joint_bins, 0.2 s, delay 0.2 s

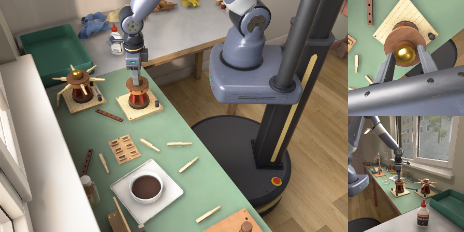R joints -14 38 101 0 41 -166, 446 100 138, 0 0 -100, 2 -100 0, 44. Torso joints 464. Base. Camera 302 968 833, 1 -70 -72, -100 -2 1

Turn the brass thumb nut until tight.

128 129 128 128 128 139 10 128 128 128 128
